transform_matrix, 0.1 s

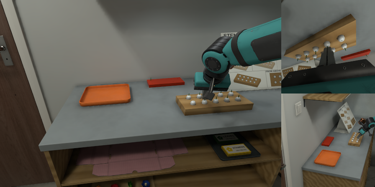R 542 -64 852, 44 -31 -85, 58 82 0, 1. Camera 107 411 1155, 82 -37 -43, -42 -91 -3
matrix: -0.690 0.578 0.437 0.542 0.490 0.816 -0.307 -0.064 -0.534 0.002 -0.846 0.852; gripper: 0.001

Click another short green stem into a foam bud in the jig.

matrix: -0.690 0.578 0.436 0.542 0.489 0.816 -0.307 -0.064 -0.533 0.001 -0.846 0.846; gripper: 0.000
